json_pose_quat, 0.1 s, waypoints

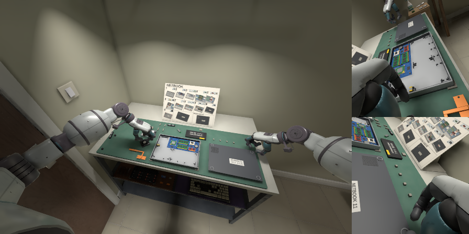R 692 -347 51, -5 6 -100, 66 75 1, 10, tips 24 37 133, 26 80 135, 9 54 93. L 601 328 65, -8 -3 -100, -25 97 -1, 16, tips 25 -33 132, 26 -83 133, 9 -55 81. Base. Head 13 41. Camera 131 19 722, 74 17 -65, 22 -98 0
{"right": {"position": [0.692, -0.347, 0.051], "rotation": [0.034, -0.354, -0.934, -0.020], "gripper": 0.010, "thumb": [0.024, 0.037, 0.133], "index": [0.026, 0.080, 0.135], "middle": [0.009, 0.054, 0.093]}, "left": {"position": [0.601, 0.328, 0.065], "rotation": [0.042, 0.128, -0.991, 0.010], "gripper": 0.016, "thumb": [0.025, -0.033, 0.132], "index": [0.026, -0.083, 0.133], "middle": [0.009, -0.055, 0.081]}, "base": [0.000, 0.000, 0.000], "head": [0.224, 0.714]}

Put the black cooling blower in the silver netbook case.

{"right": {"position": [0.693, -0.347, 0.051], "rotation": [0.030, -0.353, -0.935, -0.022], "gripper": 0.011, "middle": [0.009, 0.055, 0.091]}, "left": {"position": [0.597, 0.337, 0.061], "rotation": [0.041, 0.075, -0.996, 0.008], "gripper": 0.018, "thumb": [0.025, -0.031, 0.133], "index": [0.026, -0.082, 0.135], "middle": [0.009, -0.054, 0.093]}, "base": [0.000, 0.001, 0.001], "head": [0.223, 0.714]}
